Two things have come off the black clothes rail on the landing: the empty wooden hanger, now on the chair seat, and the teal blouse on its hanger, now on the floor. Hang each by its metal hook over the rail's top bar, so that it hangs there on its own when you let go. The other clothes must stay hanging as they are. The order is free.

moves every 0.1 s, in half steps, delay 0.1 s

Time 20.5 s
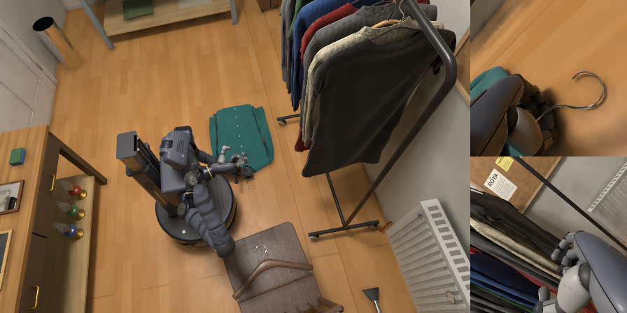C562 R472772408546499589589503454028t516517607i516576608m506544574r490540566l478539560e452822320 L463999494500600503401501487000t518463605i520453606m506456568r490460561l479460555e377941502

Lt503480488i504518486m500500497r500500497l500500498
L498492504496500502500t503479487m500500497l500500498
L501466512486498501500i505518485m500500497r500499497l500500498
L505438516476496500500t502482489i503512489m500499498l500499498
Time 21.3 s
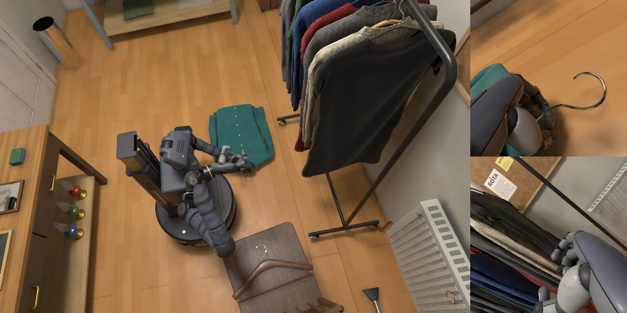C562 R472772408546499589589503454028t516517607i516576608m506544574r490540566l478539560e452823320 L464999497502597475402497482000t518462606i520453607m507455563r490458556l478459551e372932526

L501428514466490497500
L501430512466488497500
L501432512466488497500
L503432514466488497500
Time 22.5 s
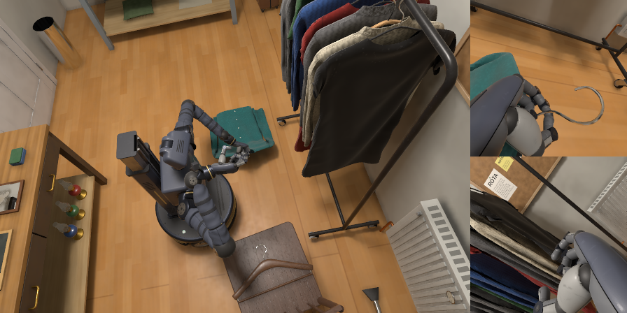C562 R472772408546499589589503454028t516517607i516576608m506544574r490540566l478539560e452822320 L465969504523554419409482463000t518462606i520453607m507455563r490457556l478458551e380887563

L493416515468490500500
L493422513472492502500
L493430513474494502500
L495440510478494500500
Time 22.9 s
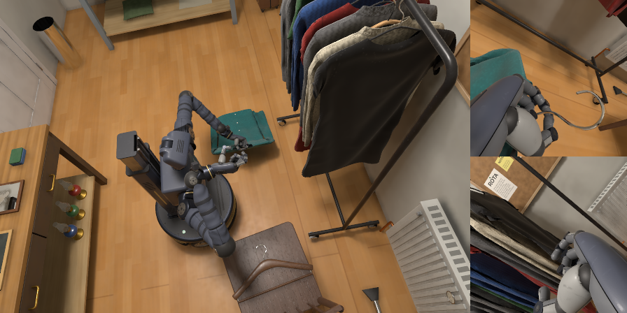C562 R472772408546499589589503454028t516517607i516576608m506544574r490540566l478539560e452822320 L463951508528536411412474461000t518462606i520453607m507455563r490457556l478458551e378873567

L497448508482494499500
L498462506486496499500
hold
hold
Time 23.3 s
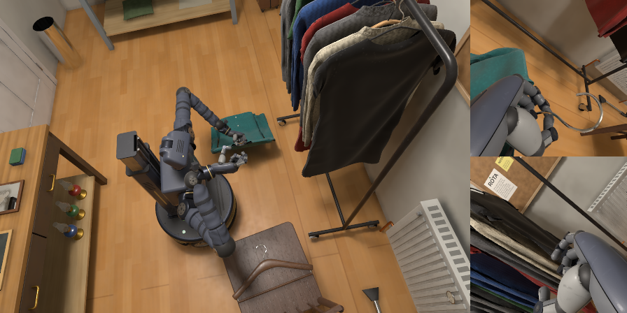C562 R472772408546499589589503454028t516517607i516576608m506544574r490540566l478539560e452822320 L463943509531527409413470461000t518462606i520453607m507455563r490457556l478458551e376868567

Lt502485491i503510491
L500500500m500500501r500500501l500500501
hold
Lt502484490i503512490m500500502
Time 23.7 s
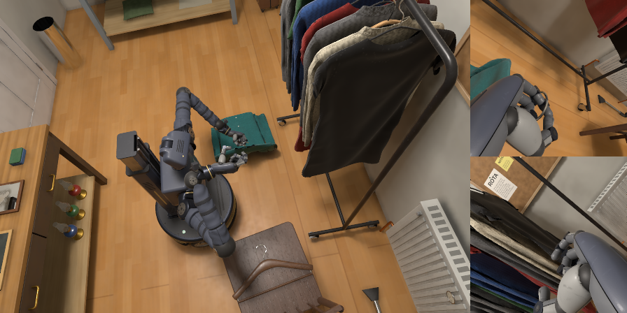C562 R472772408546499589589503454028t516517607i516576608m506544574r490540566l478539560e452822320 L463943509531526409413470462000t517461606i520452607m507455563r490457557l478458551e376868567

Lt503482488i504515488m500500501
Lt503481487i504515487
Lt503482488i504515488
Lm500500499
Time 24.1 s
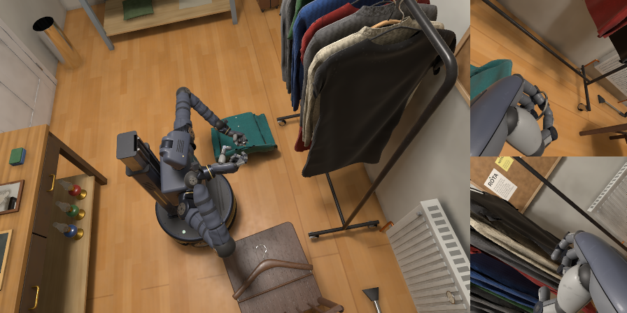C562 R472772408546499589589503454028t516517607i516576608m506544574r490540566l478539560e452822320 L463943509531526409413470462000t517461606i520451607m507455564r490457557l478458552e376868567

Lt502487491i503511491m500500497r500499498l500499498
Lt501491494i502507494
Lt501495496i501503497m500499497r500499498
Lt500500498i500499499m500499497r500499498l500499498
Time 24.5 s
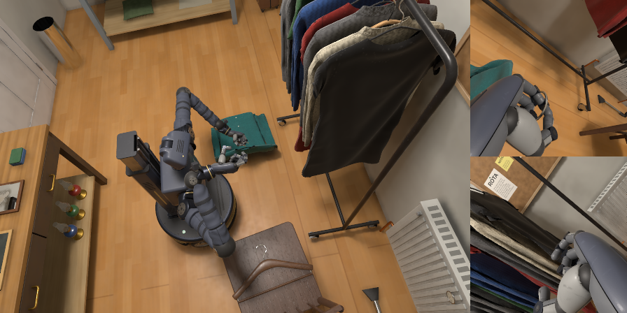C562 R472772408546499589589503454028t516517607i516576608m506544574r490540566l478539560e452822320 L463943509531526409413470462000t517461605i520451606m507455561r490456555l477457550e376868567

R500494500 L500494500t500502499i500498500m500499500r500500499l501500500
R500500500 L500500500t500502500m500501504r500501502l501502502
Lm500501506r500502504l501502504
Lt500499500i500501500m500501505r500502504l501502504
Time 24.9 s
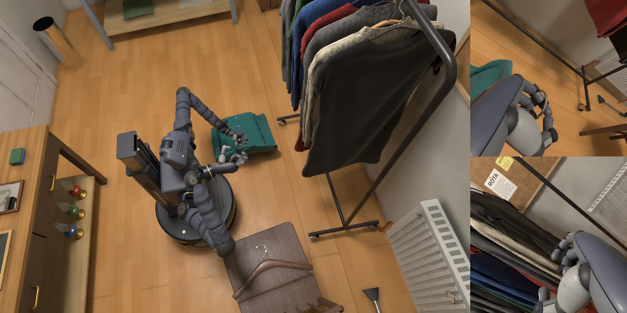C562 R472772408546499589589503454028t516517607i516576608m506544574r490540566l478539560e452822320 L463943509531526409413470462000t517463605i519448607m507455563r490457556l478459551e376869567

Lm500501504r500501503l501501503
hold
R500498500 L500498500t501494498i501506497m500500502r500500502l501500502
R500492500e500494500 L500492500t502486493i503513491r500500501l500500501e500492500
R500484500e500484500 L500482500t503481488i504517486m500499498r500500499l500500499e500482500
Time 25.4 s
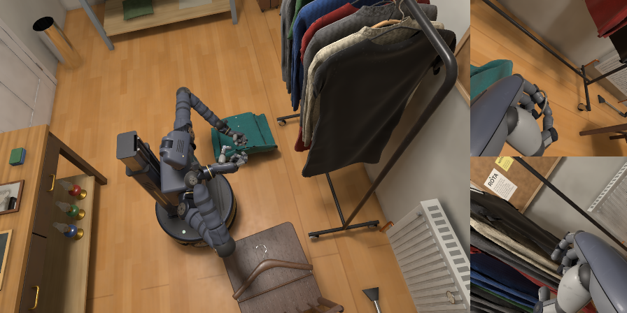C562 R472772408546499589589503454028t516517607i516576608m506544574r490540566l478539560e452822321 L463943509531526409413470462000t517461605i519449607m507456567r490458560l479460554e376868567

R498474498e500472498 L500472500t502485491i503513490m500500497r500499497e500472500
R498464498e500462498 L500464500t501491495i502509494m500500497l500499498e500464500
R500456500e500456500 L498456500t501496498i501504497m500500497r500499497l500499498e500456500
R500448500e500452504 L500446500t500502500i500499500m500500497l500499498e498448500
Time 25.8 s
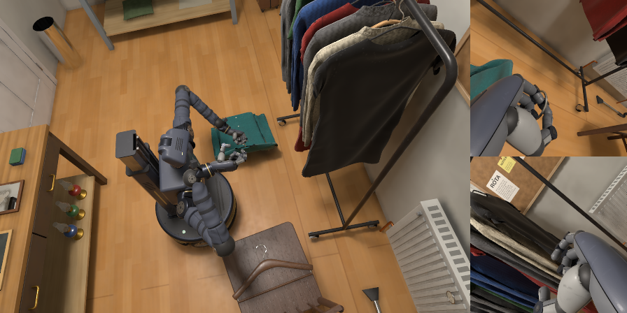C562 R472765408546499589589503454028t516517607i516576608m506544574r490540566l478539560e452814320 L463936509531526409413470462000t517459604i520450607m507456565r490457558l478459553e376860567

R500446500e500452504 L500446500t500503500i500498500m500499498r500499498l500499498e498448500
R498452500e500456502 L500452500m500500501r500500501l501500500e498454500
R500458500e500460500 L500458498m500500503r500501502l501501502e500460500
R500462498e500462498 L500462498t501495498i501506497m500501504r500502504l501501503e500462500
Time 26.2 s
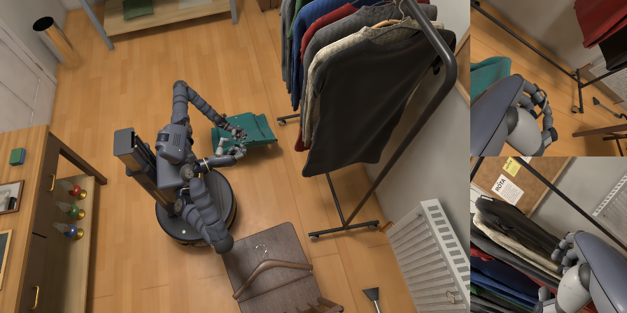C562 R472754408546499589589503454028t516517607i516576608m506544574r490540566l478539560e452804321 L463925509531526409413470462000t517462605i519447607m507455563r490457557l478458551e376850567

R500460498e500460498 L500458500t502486493i503513491r500501502e500460500
R500458500e500458500 L500458500t503480488i504519486m500500501r499500500l501500500e500458500
R498456500e500458502 L500456500t502486491i503514490m500500497r500499497l500499498e500456500
R498460500e500460500 L500458500t502491494i503510493e500460500
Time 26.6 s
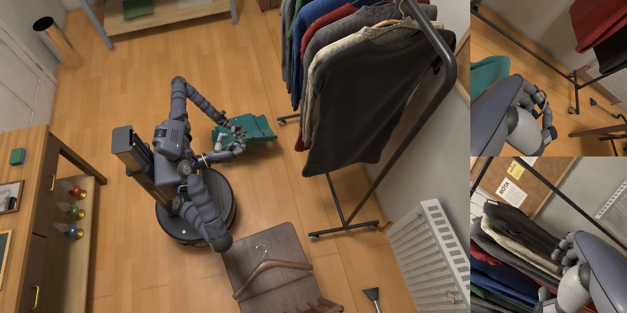C562 R472745408546499589589503454028t516517607i516576608m506544574r490540566l478539560e452795321 L463916509531526409413470462000t517459604i519450606m507456566r490458559l479459553e376841567

R500462500e500462498 L500462500t501496497i501506496m500500497l500500498e500462500
R500460500e500460500 L500462500t501501499i501501499m500500497r500499498l500499498e500462500
R500462498e500462500 L500460500t500503501i500498501m500499498e500462500
R498462498e500462500 L500460500t500503501m500499501r499500500l500500501e500460500
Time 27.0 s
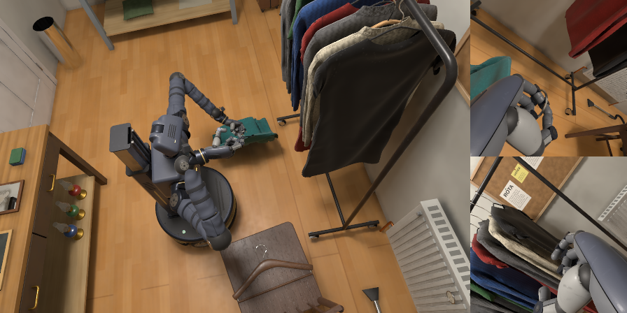C562 R472736408546499589589503454028t516517607i516576608m506544574r490540566l478539560e452786321 L463907509531526409413470462000t518461604i520449606m507456562r490457556l478458550e376832567

R500462500e500462500 L500460500i500499500m500500504r500501502l501501503e500460500
R500462500e500462500 L500460500t501494497i502506496m500501505r500501504l501502504e500462500
R500462500e500462500 L500462500t502486492i503514490l501501502e500462500
R500462498e500462500 L500462498t503480488i503518486m499500500r500499500e500462500
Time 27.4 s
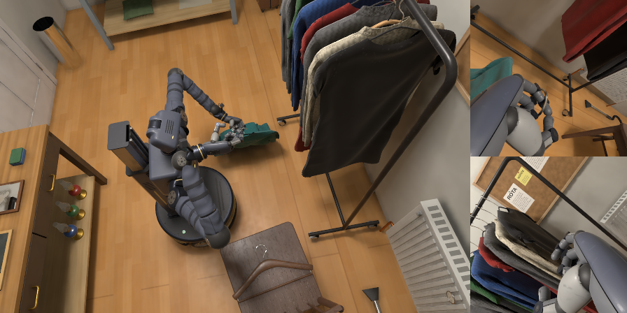C562 R472728408546499589589503454028t516517607i516576608m506544574r490540566l478539560e452778321 L463899509531526409413470462000t518461604i522450606m507456566r490458558l479459553e376824567

R500462498e500462498 L500462500t502485491i501513490m500500497r500499497l500499498e500462500
R500462500e500460498 L500462500t502490494i502510493e500460500
R498466500e500462496 L500464500t502495497i502506496m500500497l500499498e502464500
R498476500e500470496 L500474500t501500499i501501499m500499497r499499498l500499498e502472500
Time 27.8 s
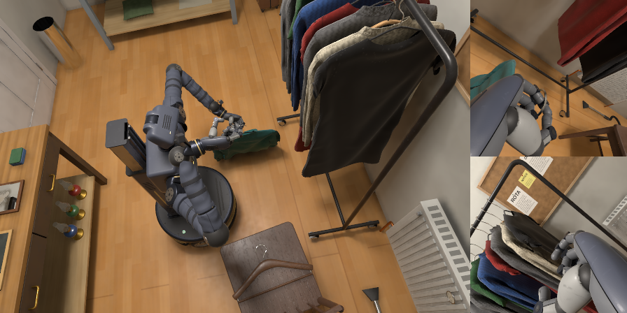C562 R472719408546499589589503454028t516517607i516576608m506544574r490540566l478539560e452770321 L463891509531526409413470462000t517459604i520450606m507456564r490457557l478459552e376815567

R500486500e502484498 L498486500t501503501i501498501r499499498
Re500494500 Lt501503501m500499501r499500500l501500500
Lm500500504r500501503l501501502
Lt501495497i501506496m500501505r500502504l501502504
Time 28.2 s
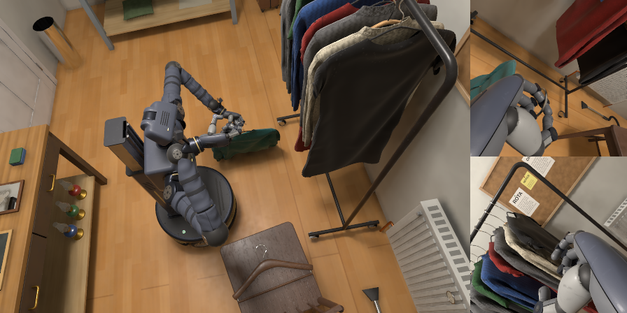C562 R472717408546499589589503454028t516517607i516576608m506544574r490540566l478539560e452767320 L463888509531526409413470462000t518462605i520448607m507455562r489457555l478458551e376814567

Lt502486492i502514490
Lt503481488i503518486m500500501r500500501l500500501
Lt502484490i502515489m500499498r500499498l500499498
Lt502488493i502511492m500500497
